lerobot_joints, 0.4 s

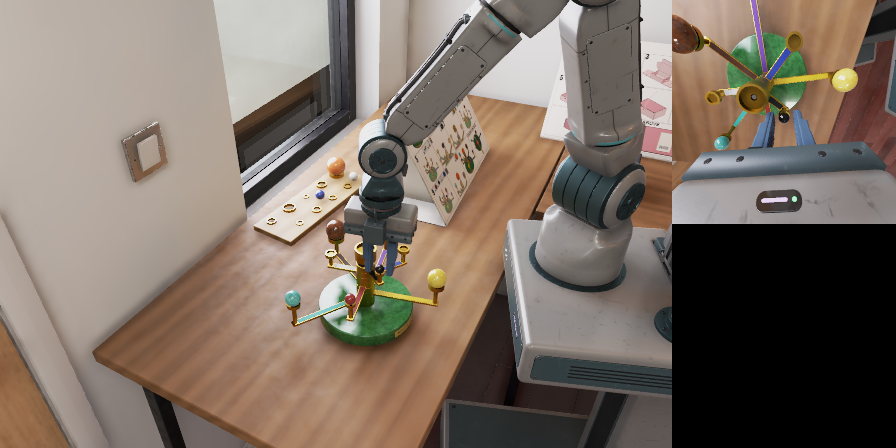R joints -44 14 -29 130 11 38 -74, 407 110 154, 0 0 -100, -99 16 0, 26. Torso joints 570. Base. Camera 338 831 758, 16 -80 -58, -98 -17 -3
{"j1.pos": -44.0, "j2.pos": 14.3, "j3.pos": -29.1, "j4.pos": 129.9, "j5.pos": 11.0, "j6.pos": 37.8, "j7.pos": -74.1, "grip.pos": 24, "t1.pos": 569.6, "forward.pos": 0.0, "left.pos": 0.0, "turn_left.pos": 0.0}

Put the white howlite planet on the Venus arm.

{"j1.pos": -44.5, "j2.pos": 12.5, "j3.pos": -29.8, "j4.pos": 129.1, "j5.pos": 9.4, "j6.pos": 40.2, "j7.pos": -72.3, "grip.pos": 24, "t1.pos": 569.7, "forward.pos": 0.2, "left.pos": 0.0, "turn_left.pos": 0.0}
